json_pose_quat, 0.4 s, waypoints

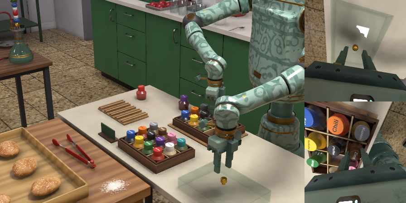R 327 -38 69, -1 0 -100, -67 -75 1, 33. L 523 452 111, 0 -1 -100, -94 -34 0, 43. Base. Camera 1131 1586 916, -28 -87 -41, -95 31 0
{"right": {"position": [0.327, -0.038, 0.069], "rotation": [0.003, 0.934, -0.357, -0.003], "gripper": 0.033}, "left": {"position": [0.523, 0.452, 0.111], "rotation": [0.002, 0.819, -0.574, 0.003], "gripper": 0.043}, "base": [0.000, 0.000, 0.000]}

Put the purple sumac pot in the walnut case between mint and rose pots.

{"right": {"position": [0.327, -0.039, 0.070], "rotation": [0.003, 0.934, -0.357, -0.002], "gripper": 0.048}, "left": {"position": [0.524, 0.452, 0.111]}}
